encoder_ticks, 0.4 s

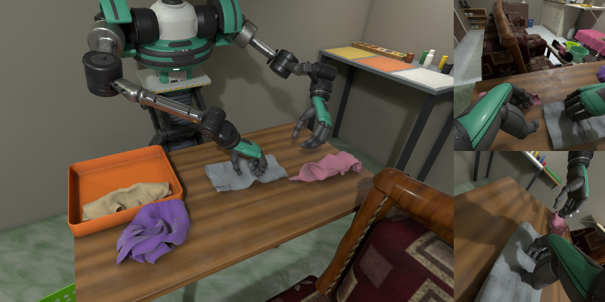R joints 88 20 -96 65 113 -48 -51, 577 25 15, 1 1 -100, 11 99 1, 33, tips 16 26 123, 21 73 125, 4 75 125, -13 72 121, -28 74 109. L joints 49 43 -29 89 69 -66 34, 610 193 101, -12 -58 -81, -99 0 15, 32, tips 15 -23 124, 21 -70 126, 4 -70 125, -13 -70 122, -28 -73 109. Torso joints 199. Base. Camera 1140 -333 541, -73 38 -56, 46 89 1
3051,2276,957,2791,3330,1502,1463,33,16,26,123,21,73,125,4,75,125,-13,72,121,-28,74,109,2601,2532,1720,3055,2832,1297,2434,32,15,-23,124,21,-70,126,4,-70,125,-13,-70,122,-28,-73,109,199,0,0,2048

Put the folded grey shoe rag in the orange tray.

3048,2275,956,2788,3330,1501,1460,25,15,30,123,21,68,125,4,72,125,-13,68,121,-27,69,109,2602,2531,1719,3053,2832,1296,2434,32,15,-23,124,21,-70,126,4,-70,125,-13,-70,122,-27,-73,109,199,0,0,2048
